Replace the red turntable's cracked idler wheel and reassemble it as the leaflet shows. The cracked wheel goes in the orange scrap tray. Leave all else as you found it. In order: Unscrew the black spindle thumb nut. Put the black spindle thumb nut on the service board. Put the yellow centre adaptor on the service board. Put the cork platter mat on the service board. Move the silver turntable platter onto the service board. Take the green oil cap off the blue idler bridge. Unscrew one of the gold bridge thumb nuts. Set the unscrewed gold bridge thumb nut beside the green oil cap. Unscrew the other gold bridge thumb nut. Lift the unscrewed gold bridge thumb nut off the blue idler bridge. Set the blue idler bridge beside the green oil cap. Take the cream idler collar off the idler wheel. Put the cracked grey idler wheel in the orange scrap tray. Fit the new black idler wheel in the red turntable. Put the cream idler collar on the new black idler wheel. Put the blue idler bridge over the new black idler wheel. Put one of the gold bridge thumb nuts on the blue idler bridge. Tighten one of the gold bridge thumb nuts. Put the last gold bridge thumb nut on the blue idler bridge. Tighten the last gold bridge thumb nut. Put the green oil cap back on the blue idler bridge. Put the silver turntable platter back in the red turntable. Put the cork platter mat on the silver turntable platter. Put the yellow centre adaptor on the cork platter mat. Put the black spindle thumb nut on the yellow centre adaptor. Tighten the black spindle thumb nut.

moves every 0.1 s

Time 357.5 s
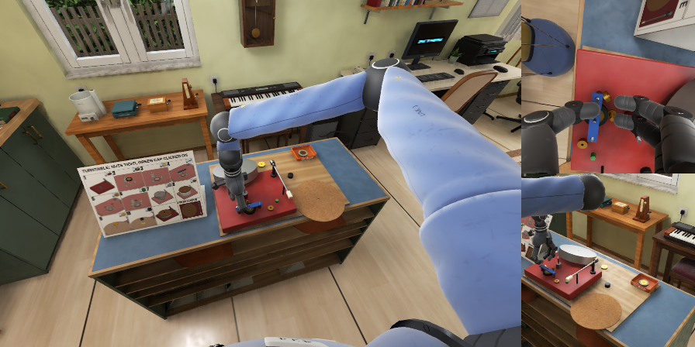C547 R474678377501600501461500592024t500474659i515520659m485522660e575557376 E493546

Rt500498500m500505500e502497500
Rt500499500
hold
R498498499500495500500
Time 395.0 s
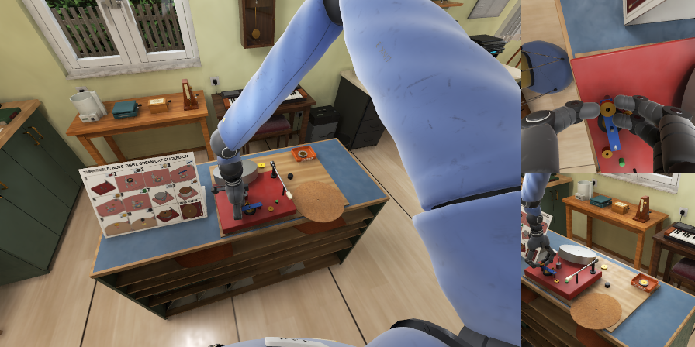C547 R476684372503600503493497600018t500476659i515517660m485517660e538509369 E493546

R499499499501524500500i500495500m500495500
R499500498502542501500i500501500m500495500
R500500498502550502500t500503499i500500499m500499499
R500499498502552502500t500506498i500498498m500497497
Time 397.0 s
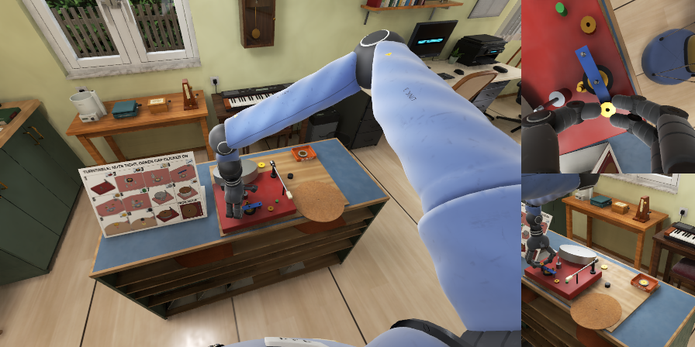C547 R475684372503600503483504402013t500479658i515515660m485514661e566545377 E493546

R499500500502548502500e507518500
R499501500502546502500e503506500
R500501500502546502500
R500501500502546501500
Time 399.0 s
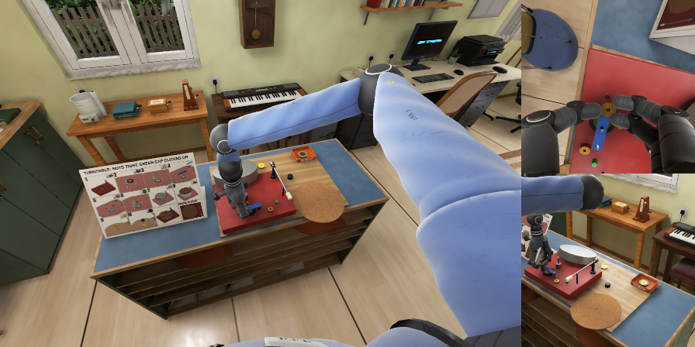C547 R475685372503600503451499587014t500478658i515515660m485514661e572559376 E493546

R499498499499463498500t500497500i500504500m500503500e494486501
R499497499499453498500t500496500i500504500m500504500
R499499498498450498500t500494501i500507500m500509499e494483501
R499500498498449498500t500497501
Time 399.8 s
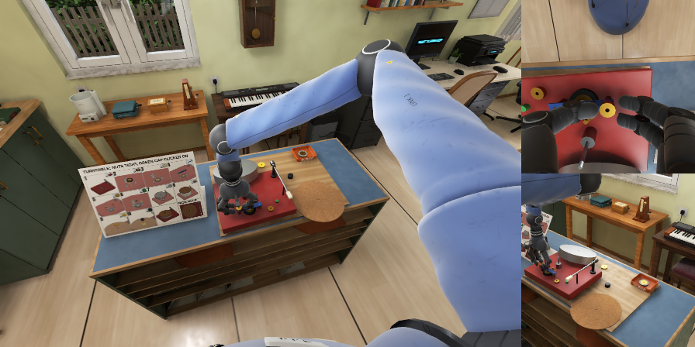C547 R475684372503600503403504474028t500474658i515524660m485524660e568547376 E493546

R499496500498451498500
R499500498498451498500e494486500
R499499499498450498500
R499498499498450498500e491483499
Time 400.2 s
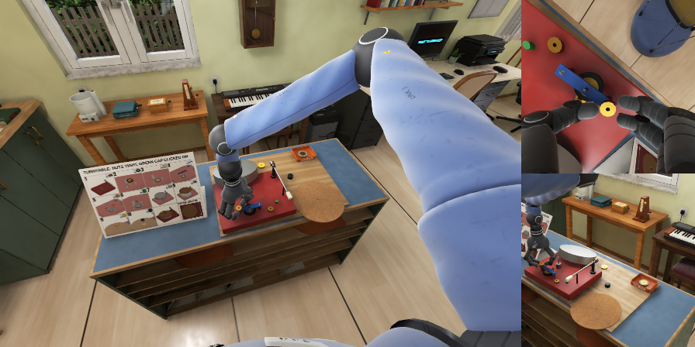C547 R475684372503600503446504416027t500474658i515524660m485524660e564542376 E493546

R499500498498450498500
R500499499499450499500e491483498
R499498499498450499500
R499498499498449498500
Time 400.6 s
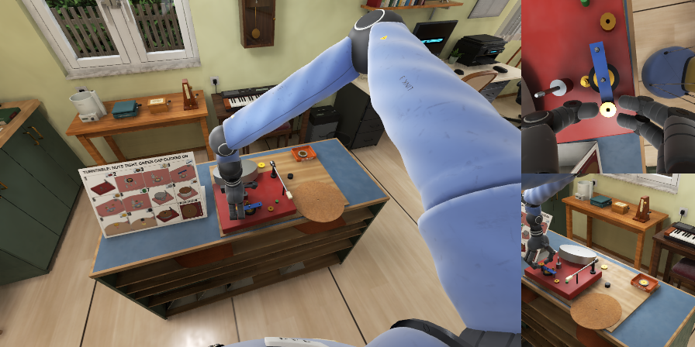C547 R475684372503600503516502401027t500474658i515524660m485524660e560534376 E493546

R499499499498449498500e490485498
R499499499498449499500
R499498499498449499500e489483497
R500499499499450498500
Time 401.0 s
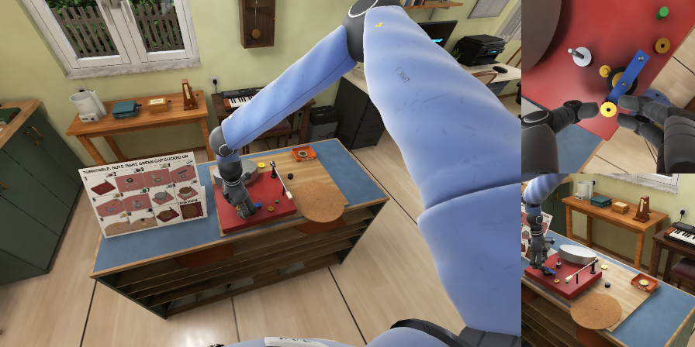C547 R475684372503600502579499439027t500474658i515524660m485524660e555527374 E493546

R499498499499450498500e485482496
R499499498498450498500
R500498499498450498500e486483495
R500499499498449498500
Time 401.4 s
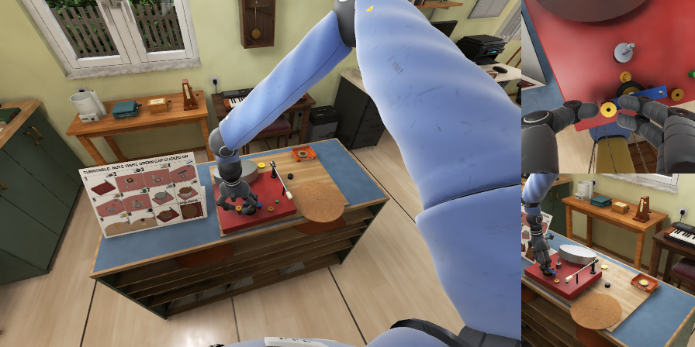C547 R475684372504600503600496508027t500474658i515524660m485524660e548519373 E493546

R499498499498449499500e484483494
R499498499498450499500
R500498499499450498500
R500499499498449498500e480486493
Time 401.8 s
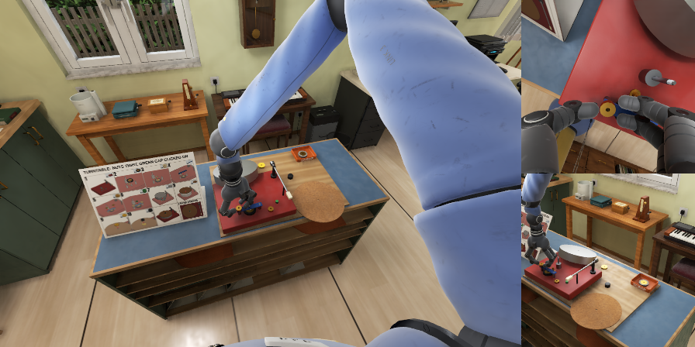C547 R476684372503600503568495573027t500475658i515524660m485524660e540511370 E493546

R499499499498448498500
R499498499498448498500
R499499499498452498500
R499498500499471499500
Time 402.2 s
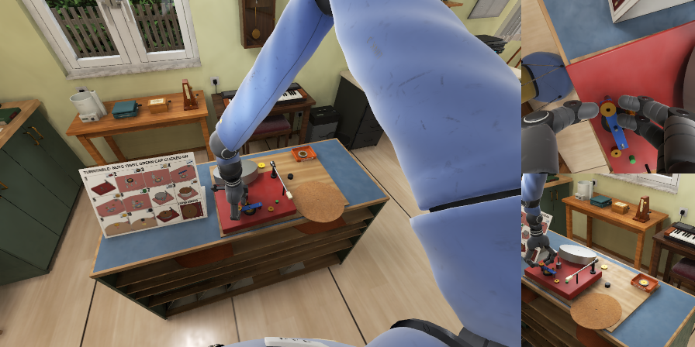C547 R476684372503600503507497600027t500475658i515524660m485524660e531505366 E493546

R499499499500490500500
hold
hold
Rt500505500i500495500m500495500
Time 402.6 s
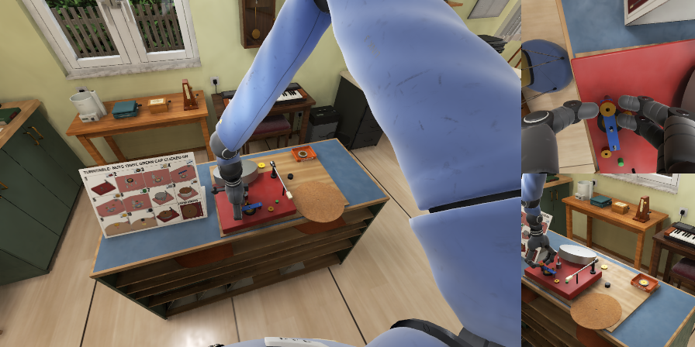C547 R476684372503600503491497600027t500475658i515524660m485524660e530504366 E493546

R499500499e510508505
Ri500495500m500495500e514512507
R500500499t500498500i500495500m500495500e514512507
R500500500500502500500i500495500m500495500e512511506
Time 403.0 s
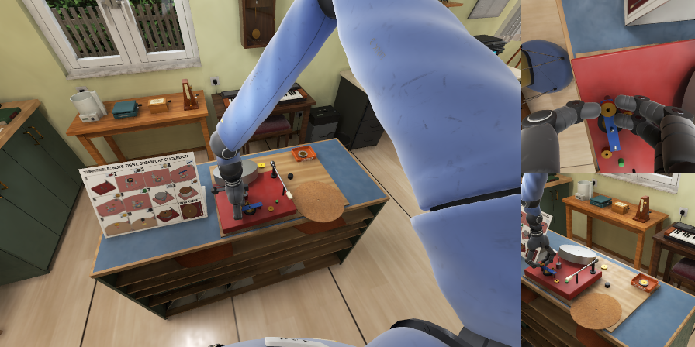C547 R476684372503600503491497600018t500478659i515518660m485519660e535507368 E493546

R498500499500506500500i500495500m500495500e517516508
R499499499501522501500i500495500m500495500e525522510
R499499498501538501500i500495500m500499500e528525511
R500499498501545501500t500503499i500499499m500499499e534536513
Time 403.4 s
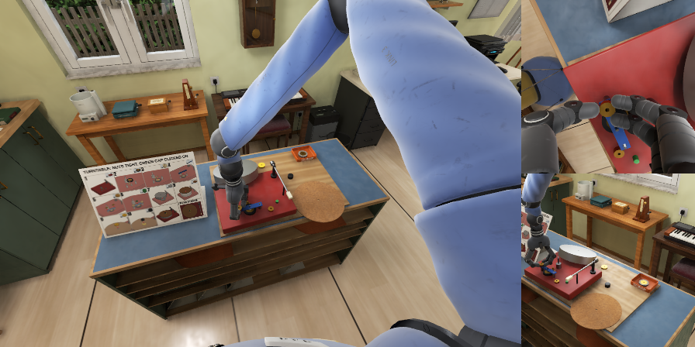C547 R476684372503600503522497598016t500475659i515513661m485514661e544514371 E493546

R499500498502546501500t500506498i500498498m500497498
R500500498502547501500t500508497i500496497m500494497
R499499498502549501500t500508497i500496497m500494497
R499499498502550501500t500508497i500494497m500493497
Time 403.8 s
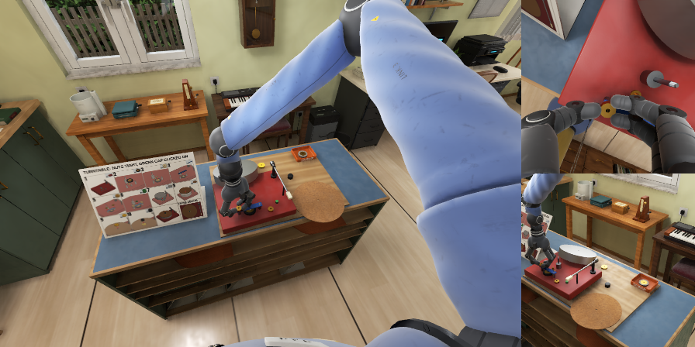C547 R475685372503600502573496569013t500478658i515513660m485515660e554526374 E493546

R499499498503551502500
R500499498503551502500m500492497e514519503
R500499498502551502500
R499499498502550501500
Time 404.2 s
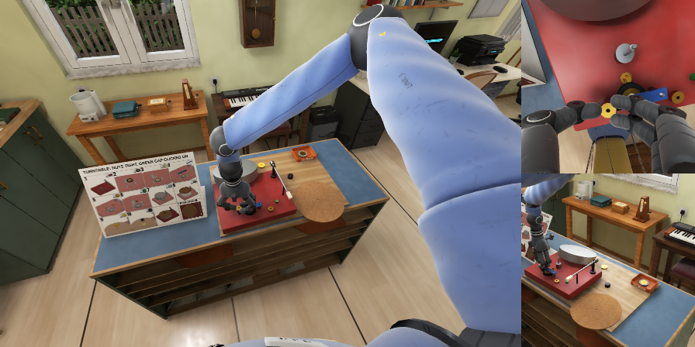C547 R475684372503600503600498492012t500479658i515513660m485514660e560533375 E493546

R499499498502550501500e509518502
R499499498502549501500
R499499498502549502500
R499500498502550502500
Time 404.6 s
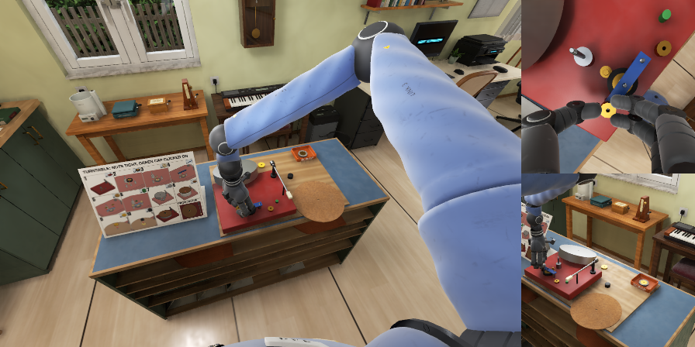C547 R476684372503600503569500428012t500479658i515513661m485514660e565541376 E493546

R499500498502550501500e507518501
R498499498502550501500
R498499499502549501500
R498500499502549502500e503510500
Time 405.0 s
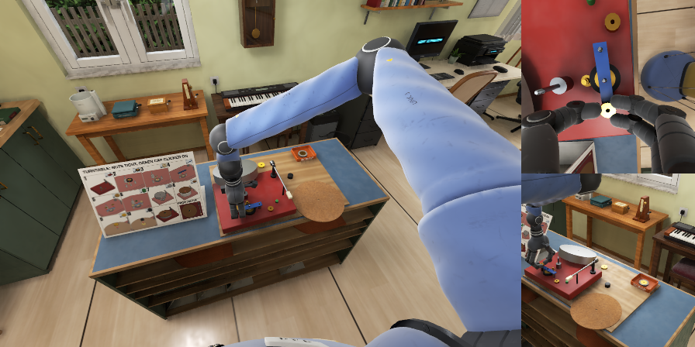C547 R475684372503600503503503400012t500479658i515512660m485514660e568548376 E493546

R498499499502547501500e500505500
R498499499502544501500
R498499499502546501500e506514501
R498499499502548502500
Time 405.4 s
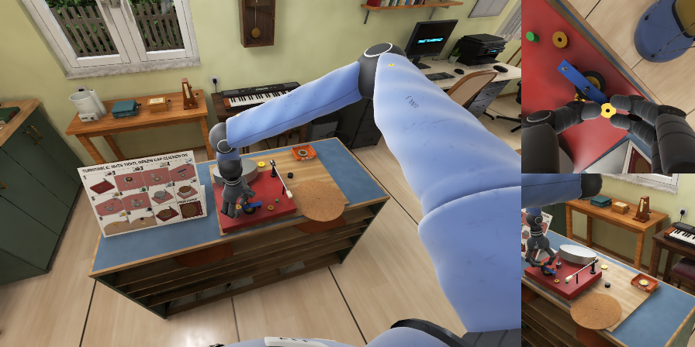C547 R475684372503600503439504421012t500479658i515512660m485514660e569551377 E493546

R498500499502549502500e505514500
R499500499501549502500
R499499500501549501500
R499499500502550501500e506516499
